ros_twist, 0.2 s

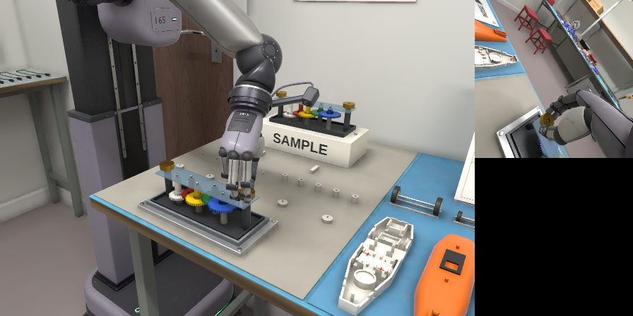R 542 -254 80, 1 0 -100, 30 -96 0, 18, tips 12 23 104, 19 54 105, 5 53 105, -8 36 47. Base. Camera 822 -649 342, -55 73 -40, 80 60 0

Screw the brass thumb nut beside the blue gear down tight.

twist: {linear: {x: 0.004, y: 0.000, z: 0.000}, angular: {x: -0.01, y: 0.00, z: -1.81}}
gripper: {position: 0.003}
thumb: {thumb_x: 0.000, thumb_y: 0.000, thumb_z: 0.000}
index: {index_x: 0.000, index_y: 0.000, index_z: 0.000}
middle: {middle_x: 0.000, middle_y: 0.000, middle_z: 0.000}
ring: {ring_x: 0.000, ring_y: 0.000, ring_z: 0.000}
cmd_vel: {linear: {x: 0.000, y: 0.000}, angular: {z: 0.00}}
